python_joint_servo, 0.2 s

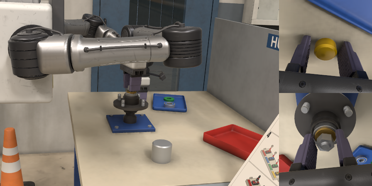R joints 96 14 -92 119 95 -86 -91, 356 26 144, 0 0 -100, -27 96 0, 34. L joints 90 58 -109 114 82 -73 57, 457 296 13, 0 0 -100, 0 -100 0, 48. Torso joints 288. Base. Camera 89 -1163 471, 23 93 -28, 97 -23 6
right.servo_j([1.681, 0.249, -1.612, 2.080, 1.658, -1.505, -1.592])
right.gripper.move(0.034)
left.servo_j([1.576, 1.019, -1.905, 1.989, 1.436, -1.270, 0.991])
left.gripper.move(0.048)
torso.move(0.288)
base.move(0.000, 0.000, 0.000)

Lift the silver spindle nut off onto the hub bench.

right.servo_j([1.696, 0.248, -1.623, 2.080, 1.666, -1.491, -1.087])
